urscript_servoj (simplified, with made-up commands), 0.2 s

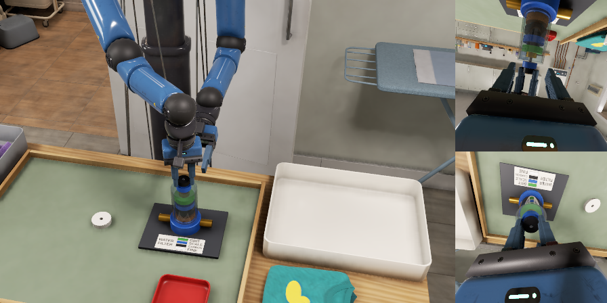R joints -32 45 54 0 -99 -158, 589 105 197, 0 0 -100, 18 -98 0, 31. L joints -12 -18 112 2 -24 -2, 520 122 186, 92 -20 -35, 22 98 0, 62. Torso joints 832. Base. Camera 1611 207 1134, -77 1 -64, 0 100 1
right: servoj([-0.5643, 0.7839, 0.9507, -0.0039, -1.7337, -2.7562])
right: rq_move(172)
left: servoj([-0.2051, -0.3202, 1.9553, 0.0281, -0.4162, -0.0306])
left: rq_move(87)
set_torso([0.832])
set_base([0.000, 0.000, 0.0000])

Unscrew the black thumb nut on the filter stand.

right: servoj([-0.5651, 0.7816, 0.9570, -0.0038, -1.7378, -2.7555])
right: rq_move(145)
left: servoj([-0.2054, -0.3215, 1.9566, 0.0272, -0.4157, -0.0299])
set_base([0.000, 0.000, -0.0004])
